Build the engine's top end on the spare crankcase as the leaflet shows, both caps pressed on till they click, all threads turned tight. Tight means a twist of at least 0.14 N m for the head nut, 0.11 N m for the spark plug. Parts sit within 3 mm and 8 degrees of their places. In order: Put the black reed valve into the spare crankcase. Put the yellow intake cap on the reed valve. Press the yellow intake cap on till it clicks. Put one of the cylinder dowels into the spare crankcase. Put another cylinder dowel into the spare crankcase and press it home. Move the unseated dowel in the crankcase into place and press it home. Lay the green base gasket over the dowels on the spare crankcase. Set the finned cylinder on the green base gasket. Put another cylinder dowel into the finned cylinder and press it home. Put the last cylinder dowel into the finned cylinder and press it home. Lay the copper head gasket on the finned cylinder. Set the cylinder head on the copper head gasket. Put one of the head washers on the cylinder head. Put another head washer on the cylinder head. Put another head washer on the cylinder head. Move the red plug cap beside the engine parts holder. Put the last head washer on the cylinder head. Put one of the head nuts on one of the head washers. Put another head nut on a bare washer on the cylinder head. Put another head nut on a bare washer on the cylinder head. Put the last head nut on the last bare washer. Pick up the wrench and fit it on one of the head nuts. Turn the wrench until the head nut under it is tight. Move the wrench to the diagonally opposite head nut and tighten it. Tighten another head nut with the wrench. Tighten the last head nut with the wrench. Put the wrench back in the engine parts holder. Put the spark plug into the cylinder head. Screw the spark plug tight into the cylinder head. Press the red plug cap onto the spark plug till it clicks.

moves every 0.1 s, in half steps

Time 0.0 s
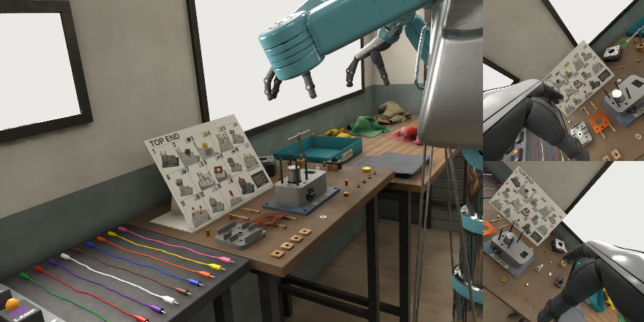C515 R595535579500600500421500561096t515488623i523605624m506606625e660542557 L529531518500600500579500439096t515512623i521394624m504394625e521501437

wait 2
Ri501500500
Ri502500500m501500500
Rm502500500
Rm502500500
hold
Ri501500500
hold
Ri500498501
R505508502t500505501i500491501m500494500
R514522508500504500500t500511501i500486501m500488500
R525540513500506500500t500512501i500488500m500488500
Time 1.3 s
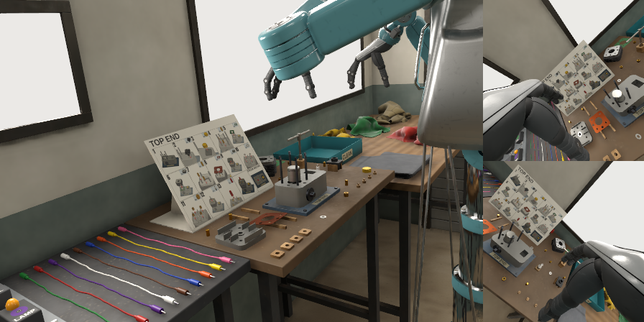C515 R596537579500600500421500562090t515493624i524596626m506600625e663542556 L529531518500600500579500439096t515512623i521394624m504394625e521501437

R533556519500508500500t500513500i500490500m500488500
R542568523500510500500t500512500i500489500m500488500
R547576527500510500500t500512500i500489500m500488500
R549582528500512500500t500512500i500490500m500488500
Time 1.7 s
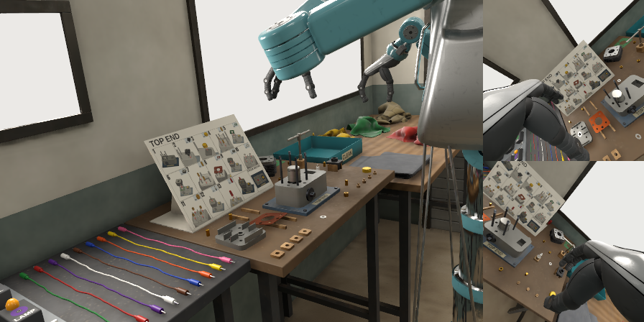C515 R604551584500600500425500567060t515509624i524582626m506585625e678544548 L529531518500600500579500439096t515512623i521394624m504394625e521501437

R550584526502512501500t500507500i500498500m500497500
R550582526502512501500t501525495i499489498m500489497
R550582526500512500500t500501500i500498500m500497500
R549582528500512500500t500508499i500494499m500494499
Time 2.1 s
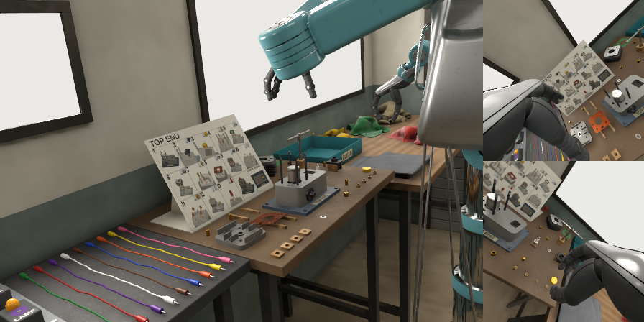C515 R615568589500600500432500573032t516527623i523573625m506574624e691543538 L529531518500600500579500439096t515512623i521394624m504394625e521501437

R549582528500512500500t499491502i501504501m500502502
R548576526500510500500t500494501m500502501
R542568523501508498500
R531552518503508499500i500501500
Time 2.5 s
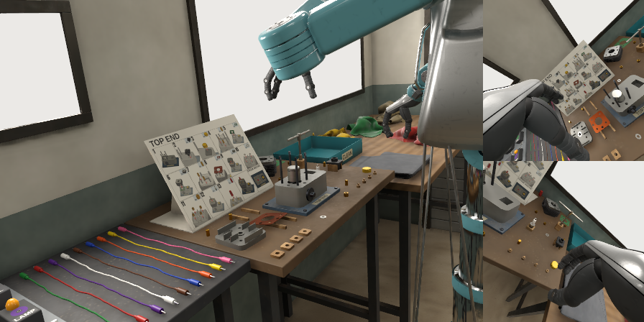C515 R624582594500600499437500577042t515519624i524576626m506576626e697541533 L529531518500600500579500439096t515512623i521394624m504394625e521501437

R521538512502506501500
R513522506
R505508502
hold
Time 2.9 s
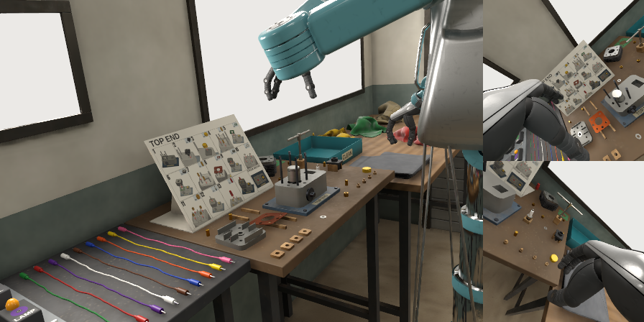C515 R628589597500600500439500579044t515517625i524576626m506577626e698540531 L529531518500600500579500439096t515512623i521394624m504394625e521501437

hold
B500499501
R500500500 B502493509
B505482522
B508469537
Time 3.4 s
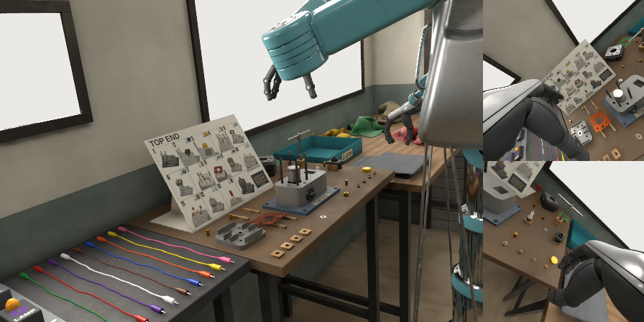C515 R626589598500600501438499578044t515517625i524576626m506577626e698540536 L528531517500600500580500441096t515512623i521394624m504394625e524501436

B512458550
B515450560
B517444567
B518441571
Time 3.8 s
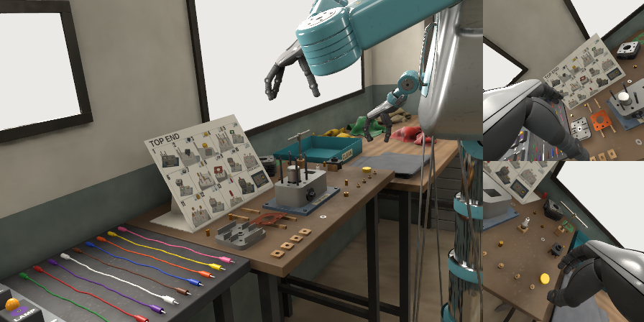C515 R611589617500600500424500565044t515517625i524576626m506577626e693540567 L530531519500600500590500457096t515512623i521394624m504394625e539501439

B518441571
B517444568
B516449563
B514456555
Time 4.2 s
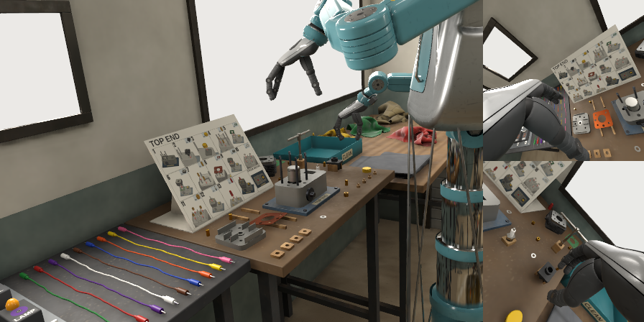C515 R590589635500600500412500548044t515517625i524576626m506577626e681540603 L531531522500600500597500476096t515512623i521394624m504394625e557501445

B510465543
B506475530
B503488515
hold
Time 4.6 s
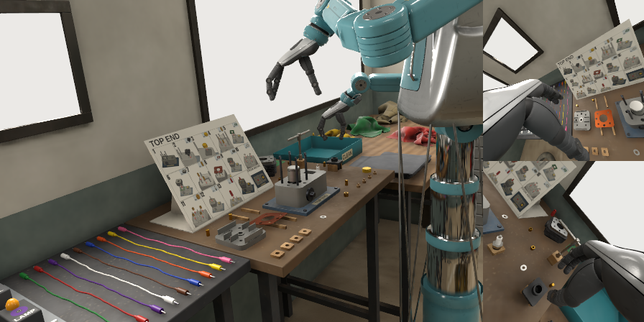C515 R579590641500600500408500539044t515517625i524576626m506577626e672540618 L531531524500600500599500486096t515512623i521394624m504394625e565501449

hold
hold
hold
hold
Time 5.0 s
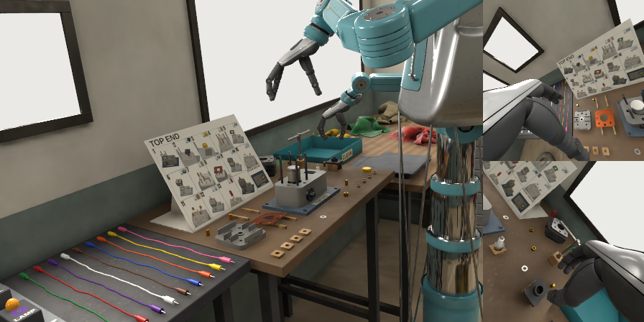C515 R579589640500600500408500539044t515517625i524576626m506577626e673540617 L531531522500600500599500486096t515512623i521394624m504394625e564501448

hold
hold
R500502500 L500502500
R500512500e500512500 L499512502e509542510
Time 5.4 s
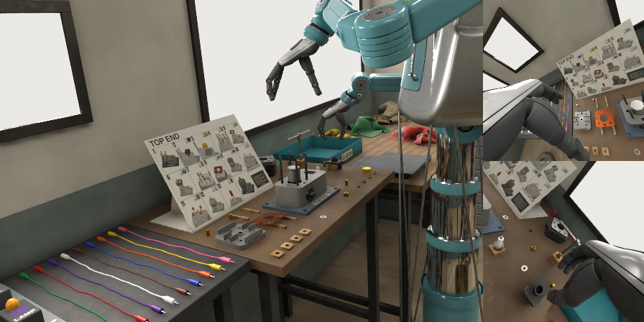C515 R579589640500600500408500539044t515517625i524576626m506577626e673540618 L531531523500600500599500486096t515512623i521394624m504394625e564501448

R500528500e500528500 L499528502e515584520
R500542500e500540500 L500544500e519604526
R500544500e500542500 L501544498e519598526
R500536500e499538502 L500536500e518588528
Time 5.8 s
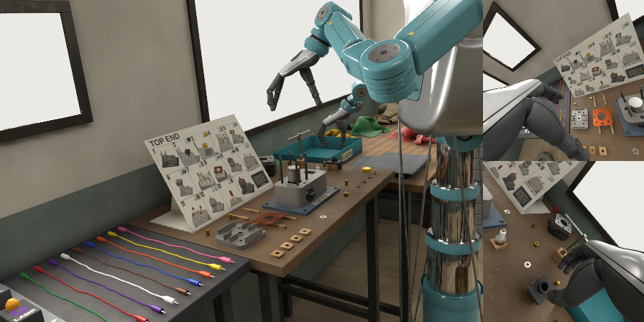C515 R579596640500600500408500539044t515517625i524576626m506577626e673547618 L531538523500600500599500486096t515512623i521394624m504394625e568519453

R500518500e499522502 L500518500e518568530
Le513536521
hold
hold
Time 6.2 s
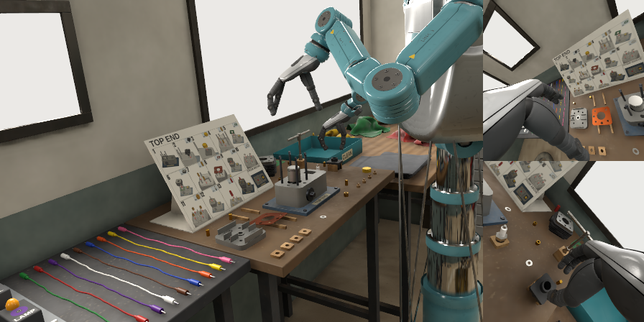C515 R579599640500600500408500539044t515517625i524576626m506577626e673550618 L531541523500600500599500486096t515512623i521394624m504394625e571528457

hold
hold
R500508500
R500516500
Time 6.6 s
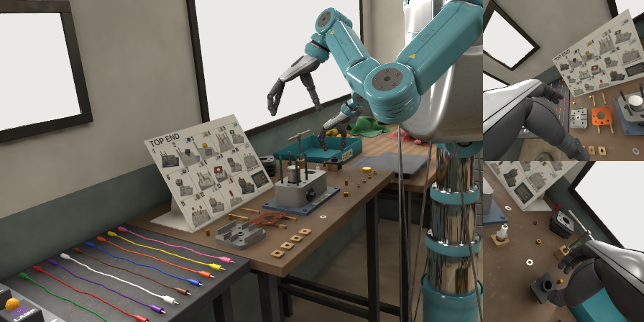C515 R579601640500600500408500539044t515517625i524576626m506577626e673550618 L531541523500600500599500486096t515512623i521394624m504394625e571528457

R500518500
R499514502
hold
hold
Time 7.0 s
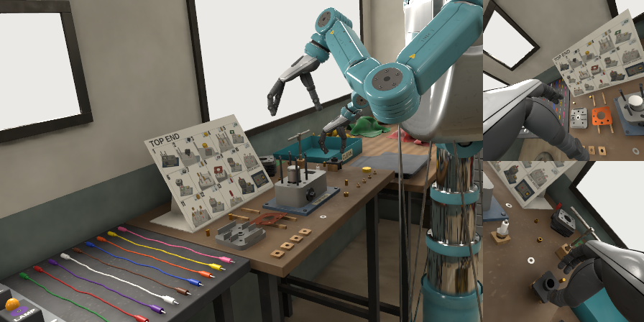C515 R579603640500600500408500539044t515517625i524576626m506577626e672550617 L531541523500600500599500486096t515512623i521394624m504394625e571528457

hold
R499516497
R499532497
R501538498
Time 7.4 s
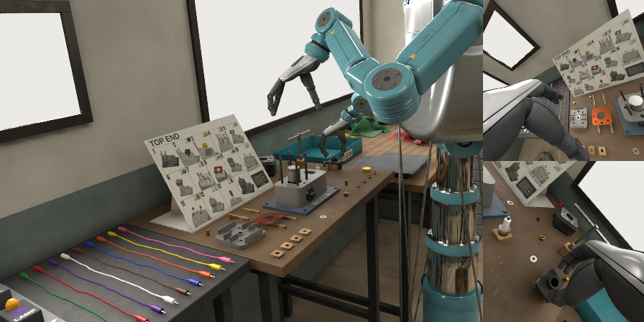C515 R579607640500600500408500539044t515517625i524576626m506577626e672551616 L531541523500600500599500486096t515512623i521394624m504394625e571528457

R500532500
R500518500
hold
hold
Rt500504500i500497500m500497500
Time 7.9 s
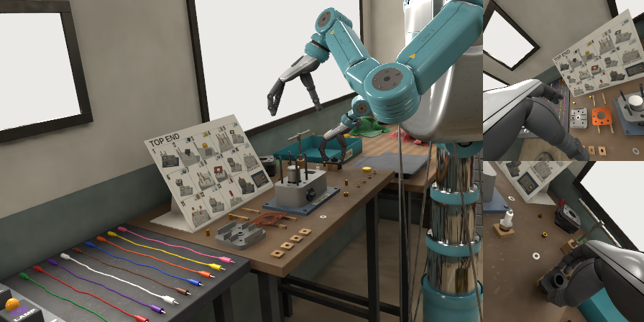C515 R579610640500600500408500539044t515517625i524576626m506577626e671551616 L531541523500600500599500486096t515512623i521394624m504394625e571528457

Rt500506500i500495500m500494500
Ri500495500
Rt500505500i500494500m500494500
Rt500505500i500501500m500494500
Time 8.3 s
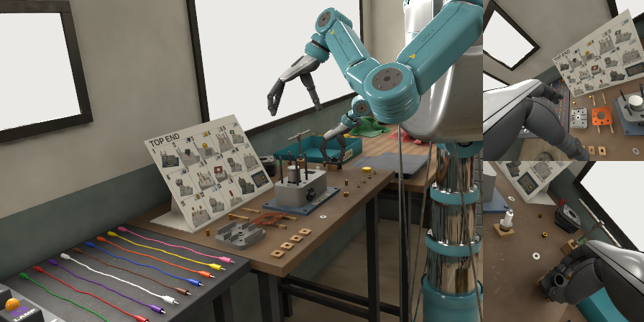C515 R579610640500600500408500539031t515523625i524570626m506569626e671551616 L531541523500600500599500486096t515512623i521394624m504394625e571528457

Ri500502500m500494500
Rt500505500m500494500
Rt500505500m500494500
R500502500t500505500m500494500
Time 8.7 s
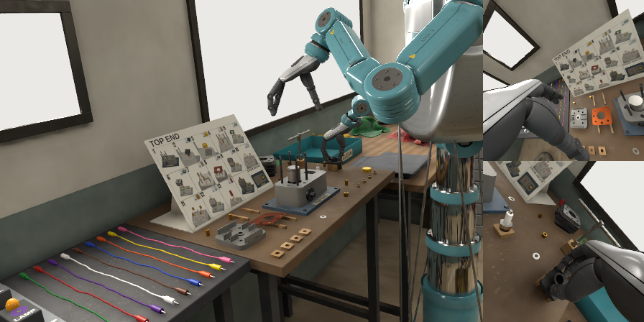C515 R579610640500600500408500539025t515528625i524573626m506563626e671551616 L531541523500600500599500486096t515512623i521394624m504394625e571528457

Rt500505500m500499500
Rt500505498i500497499m500497498
Rt501512496i499493499m500494497
Rt501518493i499490498m500490495
Rt501518494m500489495
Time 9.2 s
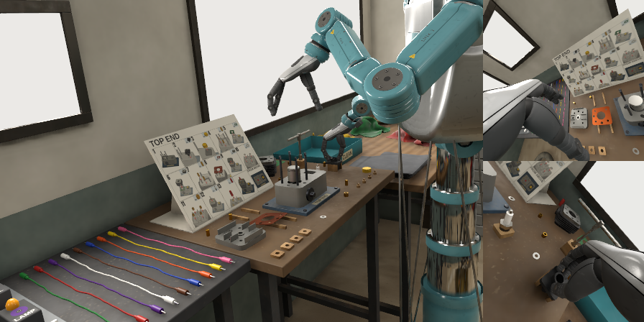C515 R579610640500600500408500539018t516531624i523566624m506563626e671551616 L531541523500600500599500486096t515512623i521394624m504394625e571528457

Ri499495499
Rm499488495
hold
hold
R500482500
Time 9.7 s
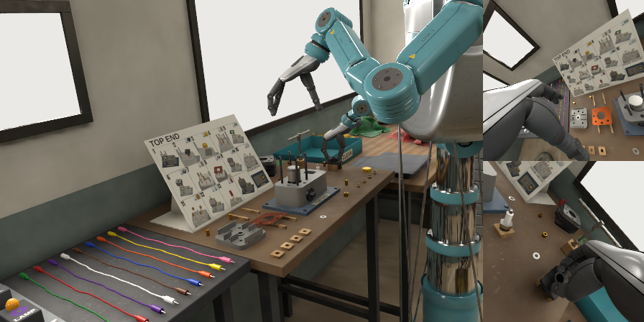C515 R579610640500600500408500539017t516532624i523565624m506563625e671551616 L531541523500600500599500486096t515512623i521394624m504394625e571528457

R500462500
R499444502
R498436499
R494430493
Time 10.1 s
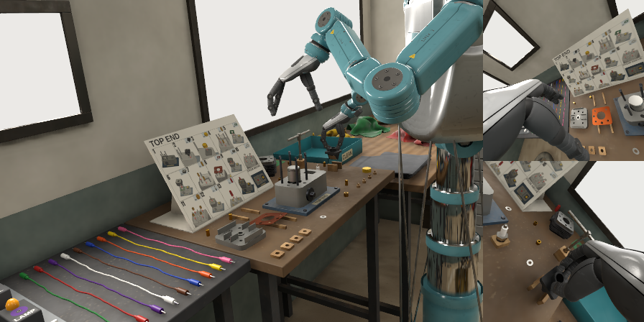C515 R579598640500600500408500539017t517532624i523565624m506562625e673550617 L531541523500600500599500486096t515512623i521394624m504394625e571528457

R488434482
R477452459
R465472436
R453486418
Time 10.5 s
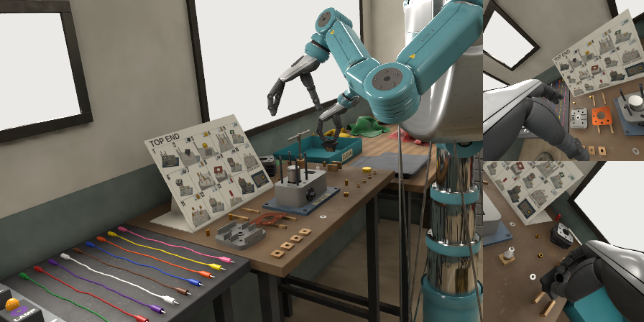C515 R573589630500600500408500539017t517532624i523565624m506562625e668553615 L531541523500600500599500486096t515512623i521394624m504394625e571528457

R447492407t499516495i500496499e444524464
R443494401e440516491
R445494401e436512500
R444494403e432510496
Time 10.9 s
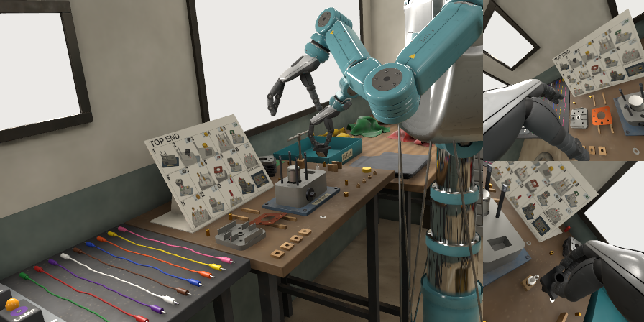C515 R561588610500600501408500539017t516532624i523565624m506562625e656557611 L531541523500600500599500486096t515512623i521394624m504394625e571528457

R444494403e425508491
R444494403e418502497
R447496407e416498502
R455498419e421492505
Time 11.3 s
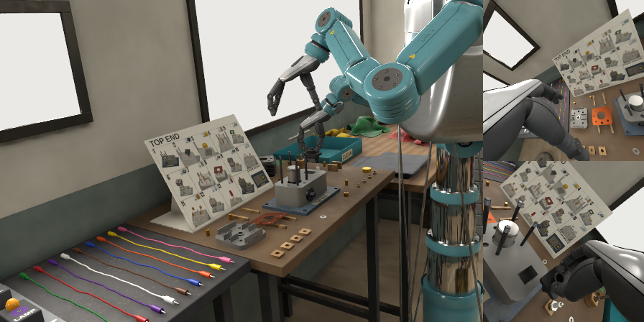C515 R550587590500600501408499539017t516532624i523565624m506562625e639557610 L531541523500600500599500486096t515512623i521394624m504394625e571528457

R465502436e436490502
R478512460e462494501
R489522480e482496505
R497516492e492498508
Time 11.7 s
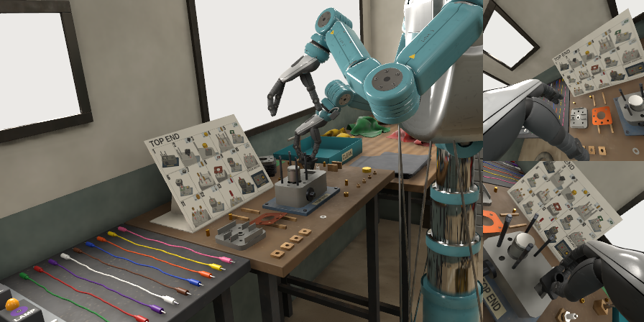C515 R546590582500600501408500539017t516532624i523565624m506562625e630556611 L531541523500600500599500486096t515512623i521394624m504394625e571528457

R498506499
Rt498516495
hold
hold
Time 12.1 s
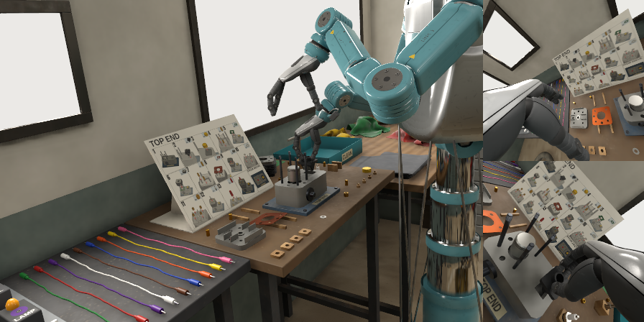C515 R546590582500600500408500539017t515532624i523565624m506563625e630556611 L531541523500600500599500486096t515512623i521394624m504394625e571528457

R505504498499494502500
R511506496498490504500
R508504497498492504500
R503502499499496502500
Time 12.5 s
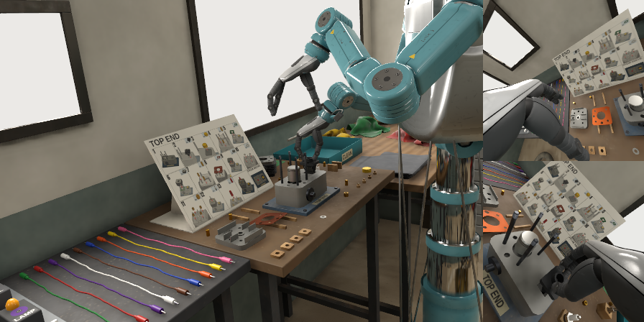C515 R547591582498600499406498535017t515532624i523565624m506563625e632556613 L531541523500600500599500486096t515512623i521394624m504394625e571528457

hold
hold
hold
R500504500500502500500
R500506500500504500500
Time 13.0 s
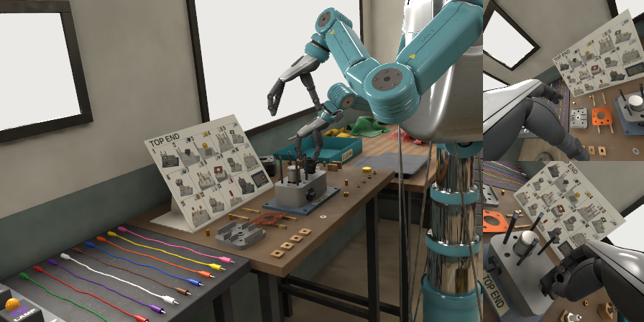C515 R547592582498600499406498535017t515532624i523565624m506563625e632556613 L531541523500600500599500486096t515512623i521394624m504394625e571528457

R500508500500504500500
R500508500500504500500
hold
hold
R500500500
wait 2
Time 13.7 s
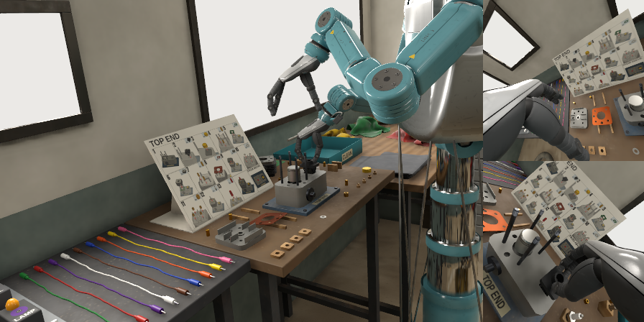C515 R547593582498600499407498537017t515532624i523565624m506563625e632556612 L531541523500600500599500486096t515512623i521394624m504394625e571528457

R500512500
R500524500
R500526500
R500520500
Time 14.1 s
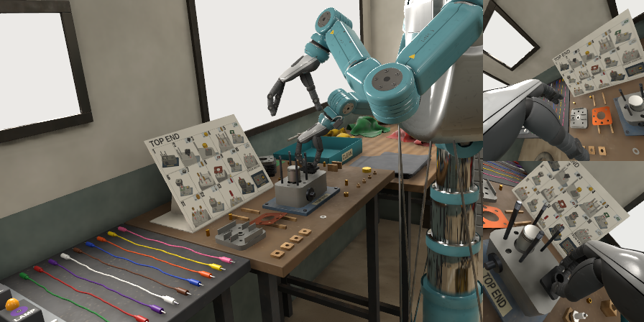C515 R547597582498600499407498537017t515532624i523565624m506563625e633556612 L531541523500600500599500486096t515512623i521394624m504394625e571528457

R500518500
R502522501
R500526500
R500524500
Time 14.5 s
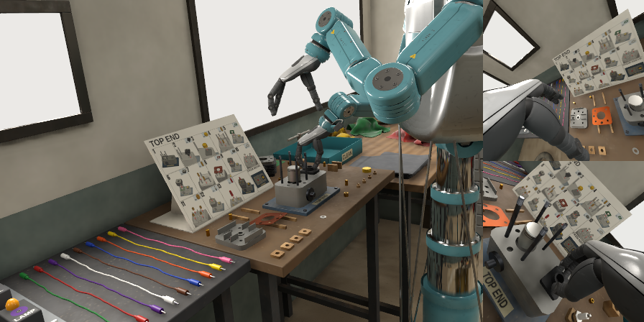C515 R546598581497600499407497537017t515531624i523564624m506562625e633556612 L532541523500600500599500486096t515512623i521394624m504394625e571528457

R502524501t502518494m500490496
L497502501
hold
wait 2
R502516501t504530487i499490497m499483493
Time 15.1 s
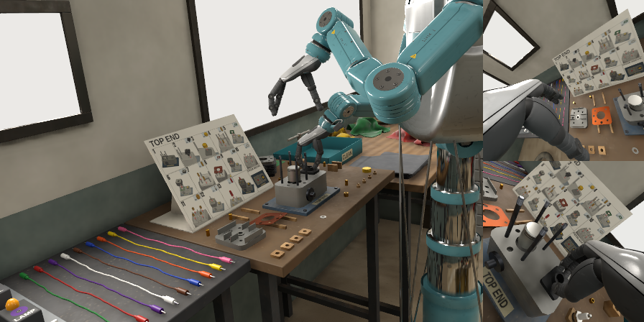C515 R546599581497600499407498537017t515532624i523564624m506562625e633556612 L532541523500600500599500486096t515512623i521394624m504394625e571529457

R502510501i499489496m499484493
R502508501t501510497i499497499m500494498
Rt500499500i500501500m501501500
Rt500498500i500502500m501502500
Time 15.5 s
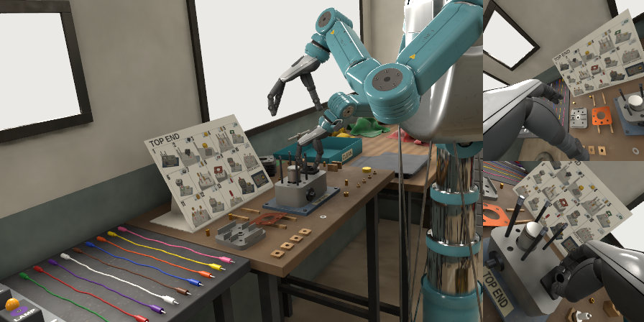C515 R547599581497600499407498537018t515531623i523565624m506563625e633556612 L531541523500600500599500486096t515512623i521394624m504394625e571529457

Rt500497500i500502500m500502500
Rt499497500i500503500m500502500
Rt499492500i500506500m500508500
Rt500489501i500507501m501511500
Rt500487502i500505501m501511501
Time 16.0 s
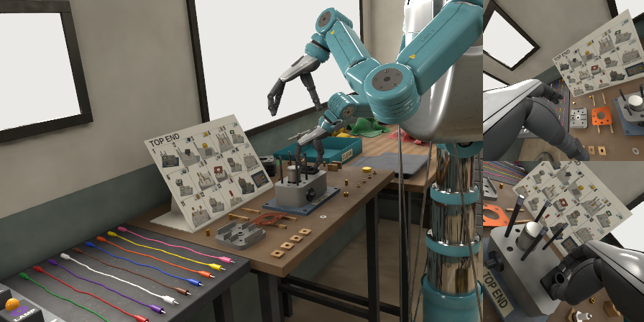C515 R546599581497600499407498537028t515527623i523571624m506570625e633556612 L531541523500600500599500486096t515512623i521394624m504394625e571528457

Rt500487502i500502501m501508501
Rt500488501m500502500
R504506500t499489501m500498500
Rt500495501m500497500
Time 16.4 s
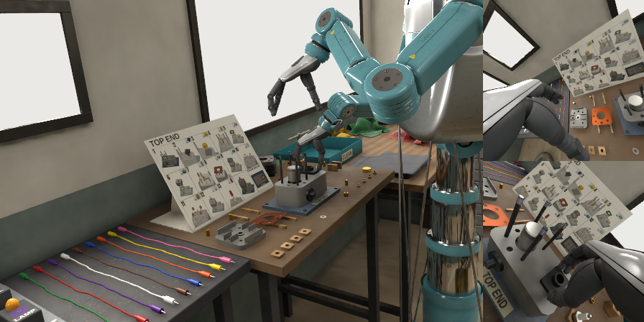C515 R546599582497600499407498537044t515515624i523573625m506576625e633556612 L531541523500600500599500486096t515512623i521394624m504394625e571528457

R502502501t500503500m500497500
R503500499t500506500
Ri501500500
Rt500503500m500497499
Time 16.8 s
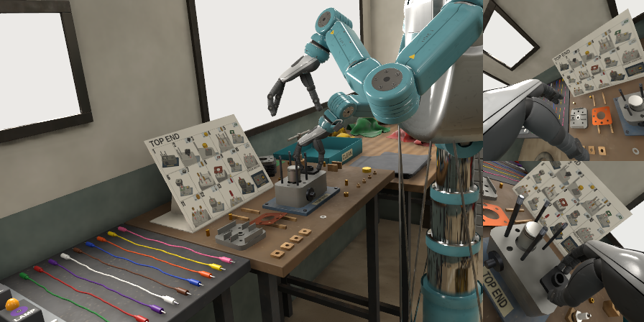C515 R547599582497600499407498537041t515519625i524573625m507576626e633556612 L531541523500600500599500486096t515512623i521394624m504394625e571528457

Rm500496499
hold
Ri499500500m500495499
Rm500494499
hold
R502492501m500493498
R503474499
R504466502500498500500t500495500i500506500m500503499
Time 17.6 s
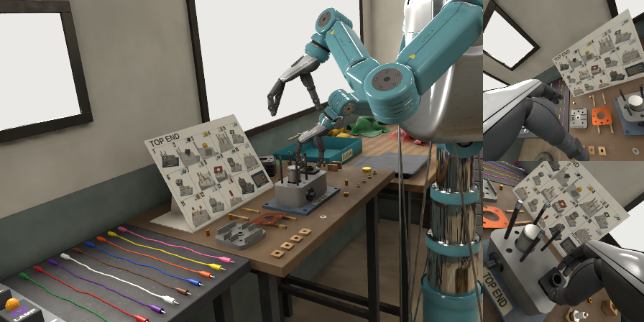C515 R547595581498600499407498537037t515520625i523573625m507570624e633556612 L531541523500600500599500486096t515512623i521394624m504394625e571528457

R509472509500492500500m500509501
R522486520501482498500
R535498529501472498500e530484566
R544504535500466500500m500502500
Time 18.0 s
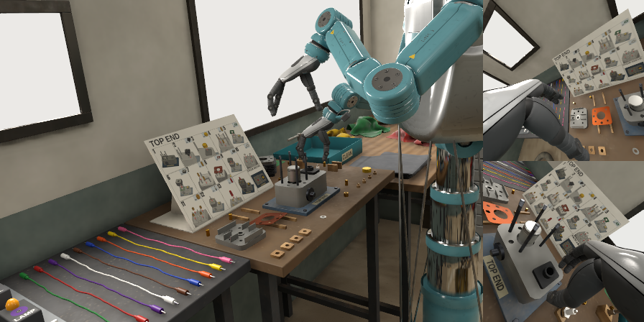C515 R552593586498600499403498523049t515515625i523579625m507579625e637555619 L531541523500600500599500486096t515512623i521394624m504394625e571528457

R547506536500464500500t500499500
R547506536500464500500
R548506534500464500500
R548508534501462498500
